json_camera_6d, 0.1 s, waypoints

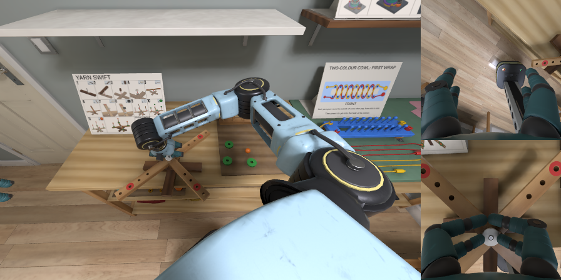R -168 51 592, 1 30 95, 100 1 -1, 0, tips 19 -12 107, 19 3 110, -19 17 109, -19 -17 109. L -498 138 279, 0 63 77, 80 -46 38, 112, tips 19 66 131, 19 -66 131, -19 -66 131, -19 66 131. Base. Head -37 51. Camera 586, 0 -63 -77
{"right": {"position": [-0.168, 0.051, 0.592], "rotation": [0.009, -0.953, 0.303, 1.000, 0.006, -0.012], "gripper": 0.000, "thumb": [0.019, -0.012, 0.107], "index": [0.019, 0.003, 0.110], "middle": [-0.019, 0.017, 0.109], "ring": [-0.019, -0.017, 0.109]}, "left": {"position": [-0.498, 0.138, 0.279], "rotation": [-0.596, -0.621, 0.508, 0.803, -0.461, 0.378], "gripper": 0.112, "thumb": [0.019, 0.066, 0.131], "index": [0.019, -0.066, 0.131], "middle": [-0.019, -0.066, 0.131], "ring": [-0.019, 0.066, 0.131]}, "base": [0.000, 0.000, 0.000], "head": [-0.639, 0.885]}

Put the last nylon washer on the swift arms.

{"right": {"position": [-0.169, 0.053, 0.595], "rotation": [0.007, -0.950, 0.311, 1.000, 0.003, -0.014], "gripper": 0.000, "thumb": [0.019, -0.012, 0.107], "index": [0.019, 0.004, 0.109], "middle": [-0.019, 0.014, 0.108], "ring": [-0.019, -0.014, 0.108]}, "left": {"position": [-0.498, 0.137, 0.279], "rotation": [-0.596, -0.622, 0.507, 0.803, -0.461, 0.378], "gripper": 0.112, "thumb": [0.019, 0.066, 0.131], "index": [0.019, -0.066, 0.131], "middle": [-0.019, -0.066, 0.131], "ring": [-0.019, 0.066, 0.131]}, "base": [0.000, 0.000, 0.000], "head": [-0.630, 0.885]}
